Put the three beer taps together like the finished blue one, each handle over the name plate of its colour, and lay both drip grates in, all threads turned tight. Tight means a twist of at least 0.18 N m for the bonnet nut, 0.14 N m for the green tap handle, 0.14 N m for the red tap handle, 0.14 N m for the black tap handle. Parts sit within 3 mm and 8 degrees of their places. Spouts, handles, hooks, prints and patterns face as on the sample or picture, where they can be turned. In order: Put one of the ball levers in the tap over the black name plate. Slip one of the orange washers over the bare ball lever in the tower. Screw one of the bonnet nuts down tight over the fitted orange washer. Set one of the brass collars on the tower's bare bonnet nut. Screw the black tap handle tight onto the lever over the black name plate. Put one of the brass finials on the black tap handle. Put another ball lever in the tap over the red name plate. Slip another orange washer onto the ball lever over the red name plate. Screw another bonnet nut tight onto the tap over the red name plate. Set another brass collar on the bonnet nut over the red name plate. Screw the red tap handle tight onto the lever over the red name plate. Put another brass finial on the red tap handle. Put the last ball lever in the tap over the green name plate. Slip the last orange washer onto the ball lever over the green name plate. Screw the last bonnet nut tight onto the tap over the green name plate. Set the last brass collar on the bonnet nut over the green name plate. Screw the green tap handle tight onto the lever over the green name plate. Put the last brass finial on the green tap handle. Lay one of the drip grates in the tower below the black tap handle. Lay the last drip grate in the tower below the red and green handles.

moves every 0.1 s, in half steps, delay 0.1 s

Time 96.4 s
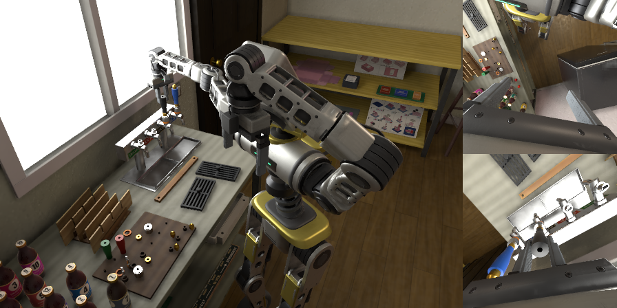C536 R418702632500600500429500429028e477657592 L503622414500600500556500417110e559601384

hold
hold
R498506501500546500500
R498506501500592500500
R498506501500610500500
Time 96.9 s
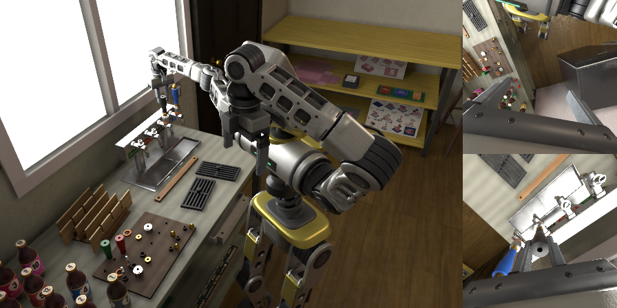C536 R418702632500600500416500446028e477657592 L503622414500600500556500417110e559601384

R498506501500612500500e496508502
R498506501500612500500
R498506501500612500500
R498506501498612501500
R498506501498612501500e502506499
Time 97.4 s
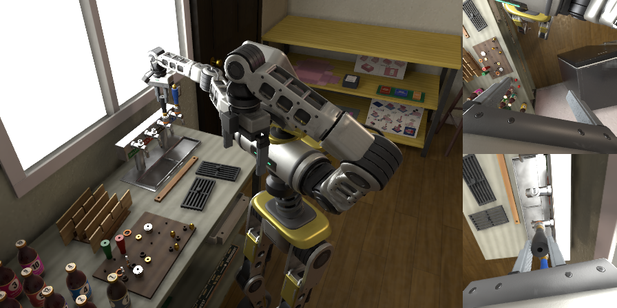C536 R418702632500600501410500544028e477657592 L503622414500600500556500417110e559601384

R498506501500612500500
R497506499500612500500
R498506501498612501500
R498506501498612501500e496508500
R497506499500612500500
